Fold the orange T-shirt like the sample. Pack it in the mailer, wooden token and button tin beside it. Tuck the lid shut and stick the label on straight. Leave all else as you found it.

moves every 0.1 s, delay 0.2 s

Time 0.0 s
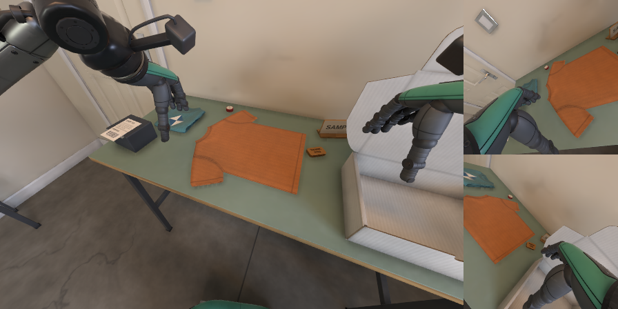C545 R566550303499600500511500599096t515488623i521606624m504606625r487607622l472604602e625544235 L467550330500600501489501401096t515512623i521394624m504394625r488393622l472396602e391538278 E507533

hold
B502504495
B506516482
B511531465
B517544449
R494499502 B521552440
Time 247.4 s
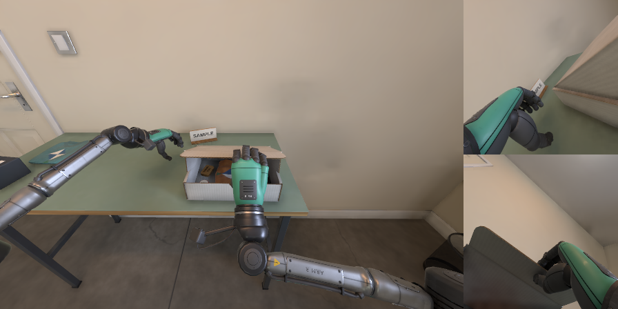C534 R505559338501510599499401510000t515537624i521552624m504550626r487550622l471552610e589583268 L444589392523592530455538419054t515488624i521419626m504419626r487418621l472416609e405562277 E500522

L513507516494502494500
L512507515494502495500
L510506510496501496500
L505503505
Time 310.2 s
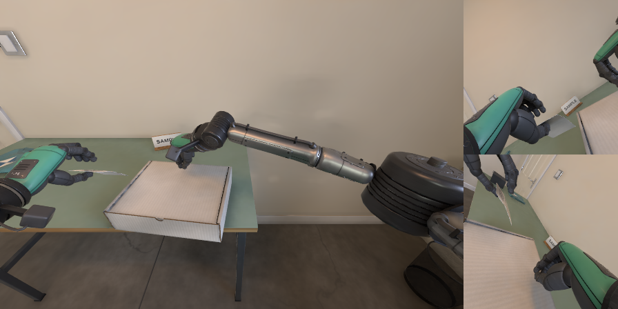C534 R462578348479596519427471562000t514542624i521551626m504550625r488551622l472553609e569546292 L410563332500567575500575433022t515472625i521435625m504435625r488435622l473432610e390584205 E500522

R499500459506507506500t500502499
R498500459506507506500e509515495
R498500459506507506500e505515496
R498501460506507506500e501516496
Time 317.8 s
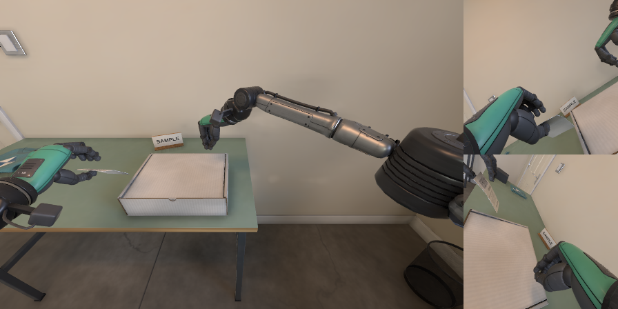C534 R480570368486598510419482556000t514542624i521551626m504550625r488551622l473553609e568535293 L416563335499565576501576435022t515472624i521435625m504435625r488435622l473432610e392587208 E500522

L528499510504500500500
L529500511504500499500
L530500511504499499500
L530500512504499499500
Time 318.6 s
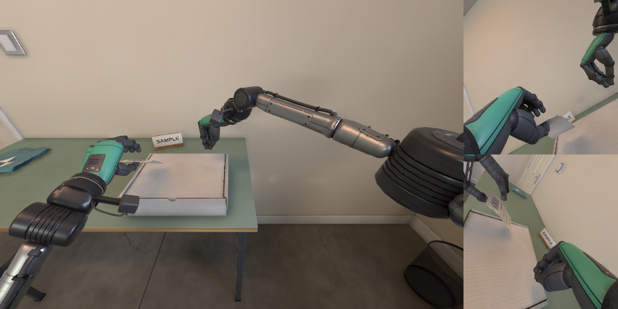C534 R480570368486598510419482556000t514542624i521551626m504550625r488551622l473553609e568535293 L439563345499556583504583444022t515472624i521435625m504435625r488435622l473432610e411603224 E500522

L528508512504499500500e530511509
L526509512504499499500
L523511511503499499500
L521511510503500500500
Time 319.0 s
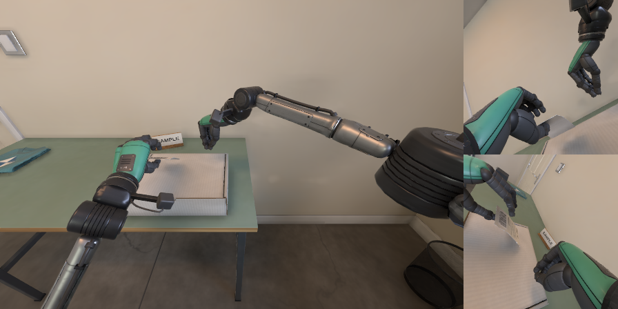C534 R480570368486598510419482556000t514542624i521551626m504550625r488551622l473553609e568535293 L449566349498552586505585448022t515472624i521435625m504435625r488435622l473432610e423607229 E500522

L519510509503500500500e521504502
L514508507e512502502
Lt500501500e505500502
L502500501
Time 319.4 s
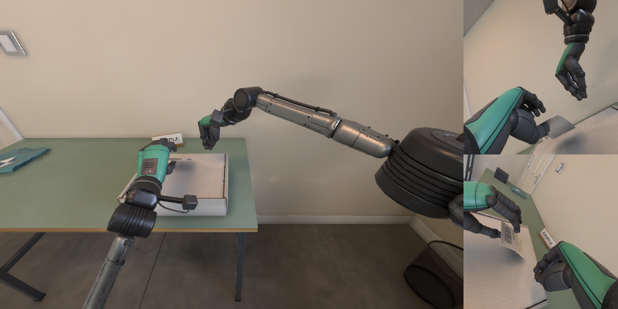C534 R480570368486598510419482556000t514542624i521551626m504550625r488551622l473553609e568536293 L457570354498549587506587451022t515472624i521435625m504435625r488435622l473432610e432610230 E500522

hold
hold
hold
R495499501 L500501500t501499500e495499500
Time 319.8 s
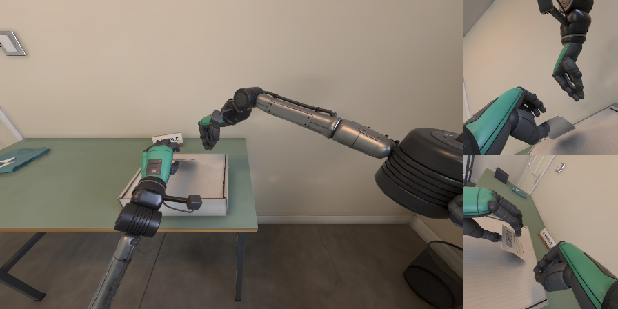C534 R480570368486598510419482556000t514542624i521551626m504550625r488551622l473553609e568536293 L457570354498549587506587451022t515472624i521435625m504435625r488435622l473432610e433610230 E500522

R490500501500499499500 L500502500e492499500
R485500502499498499500 L500503500
R484501502 L499503499
R484501502500499499500 L500504498498500500500
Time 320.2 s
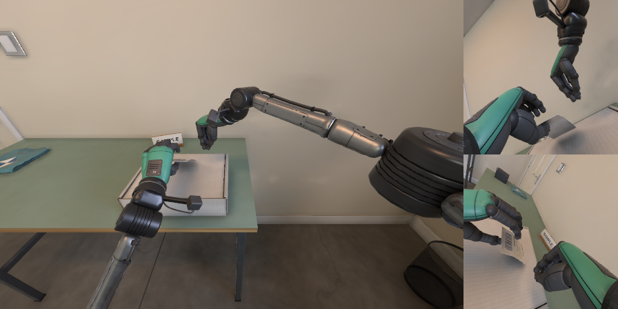C534 R477570369486599509418483555000t514542624i521551626m504550625r488551622l473553609e564535294 L457571354498549587506587451022t515472624i521435625m504435625r488435622l473432610e431609230 E500522

R484502501500498499500 L500504497496500500500
R483503501e481497500 L500505497495500500500
R483504501499498499500 L500506497494500500500
R484503501 L500507497494500500500t499500500
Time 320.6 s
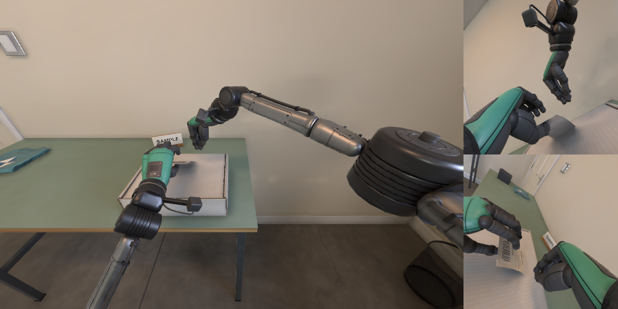C534 R470571369487599508417485553000t514542624i521551626m504550625r488551622l473553609e556535294 L457573353498553585506585448022t516472624i521435625m504435625r488435622l473432610e430609230 E500522

R485504500500499499500 L500507496494501500500
R486506500 L501508497494501500500
R486508499 L501508498494500500500
R487510498 L500508499494500500500
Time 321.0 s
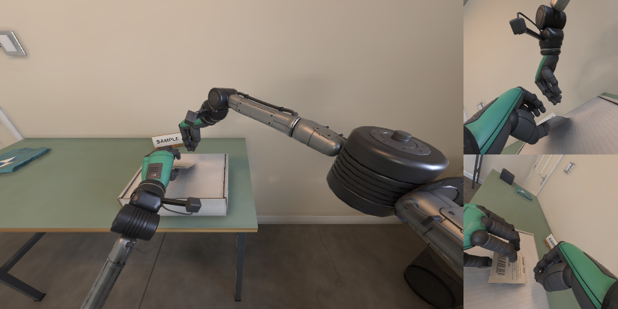C534 R464573370488599507416486552000t514542624i521551626m504550625r488551622l473553609e547536294 L457577351498560580505580440022t515472624i521435625m504435625r488435622l473432610e427608230 E500522

R488512498 L500508499495500500500
R489512498 L500507500496500500500
R490512497 L500506500496500500500
R492511497 L500504500497500500500
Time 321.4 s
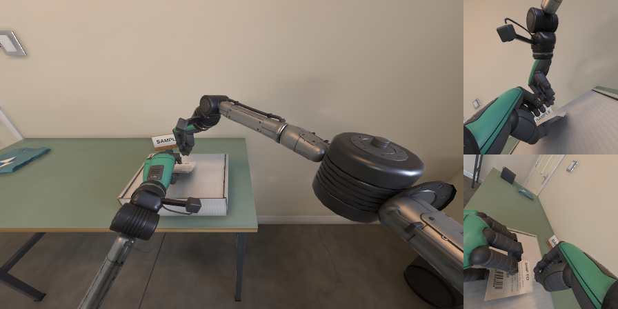C534 R458579369488599507416486552000t514542624i521551626m504550625r488551622l473553609e543538293 L457581351498566575506575434022t515472624i521435625m504435625r488435622l473432610e426608231 E500522

R493510497 L500504500
R496506498
hold
hold
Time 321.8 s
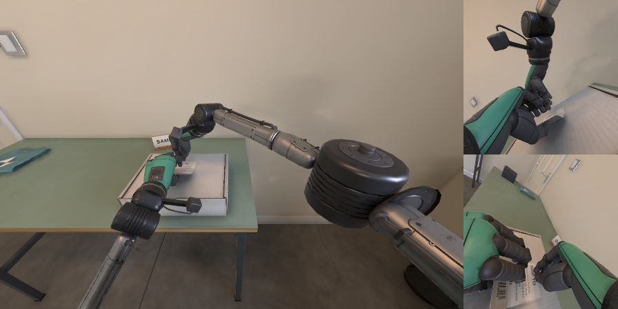C534 R456582368488599508416486552000t514542624i521551626m504550625r488551622l473553609e541540292 L457582351498567574506574433022t515472624i521435625m504435625r488435622l473432610e426608231 E500522

hold
hold
R500503499 L500500500t501500500
R500506499
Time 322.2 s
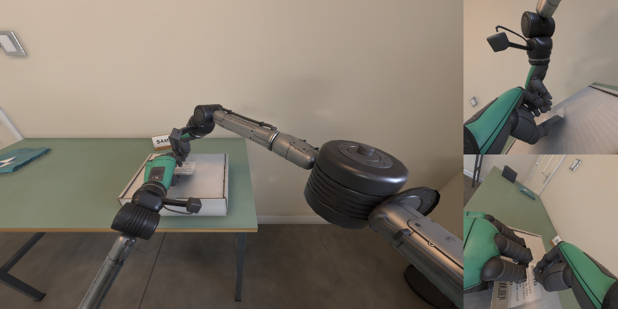C534 R456582368488599508416486552000t514542624i521551626m504550625r488551622l473553609e541540292 L457582351498567574506574433022t515472624i521435625m504435625r488435622l473432610e426608231 E500522

R500508499 L500501500
R500508500
R500507500
R500506500
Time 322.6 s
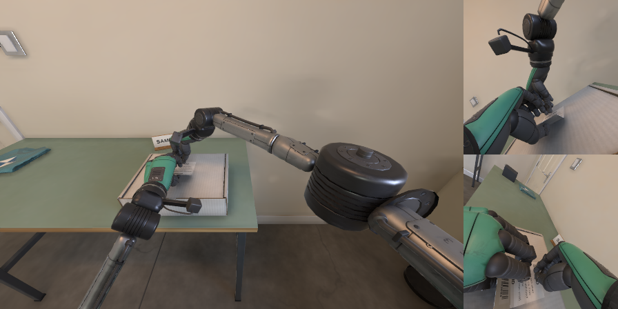C534 R456585368488599508416486552000t514542624i521551626m504550625r488551622l473553609e541541292 L457582351498567574506574433022t515472624i521435625m504435625r488435622l473432610e426608231 E500522

R500505500t501505499i499496499m501499500
R500504500 L500500500
R500505500t501510497i499493497m500497499 Lt500501500
Rt502512495i500491496m500496498
